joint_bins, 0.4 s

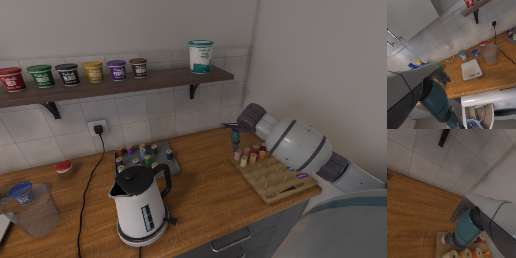R joints -2 61 20 113 33 -81 51, 539 -661 110, 4 -5 -100, 74 -67 7, 19, tips 22 31 154, 22 86 155, 9 54 93. L joints 9 66 34 134 72 -98 29, 447 455 327, 0 0 -100, -100 0 0, 119, tips 21 14 152, 30 -130 154, 6 -130 154. Torso joints 553. Base. Head -39 32. Camera 119 -57 631, 66 -54 -52, -64 -77 0

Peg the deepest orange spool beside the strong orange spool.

179 131 70 121 134 141 113 41 128 128 128 128 128 128 128 128 128 128 128 128 128 128 128 128 255 128 128 128 128 128 128 128 128 128 128 128 128 128 128 128
